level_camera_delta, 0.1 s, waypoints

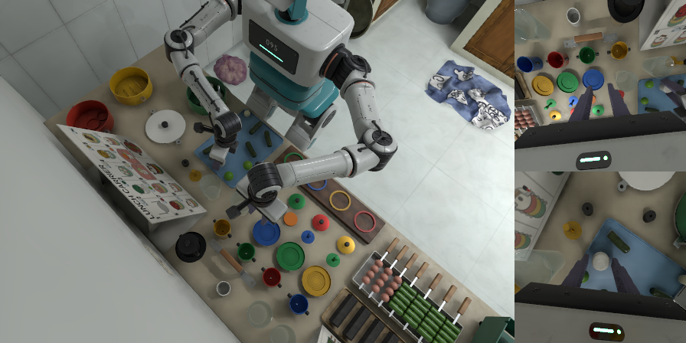R -96 1011 499, -17 98 6, 33 0 94, 55. L 37 867 253, 0 100 0, -73 0 69, 36. Base. Camera 1045, 3 91 41, 100 -4 0

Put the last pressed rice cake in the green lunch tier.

R500500500499500500486 L499500501499500499500 B500500500
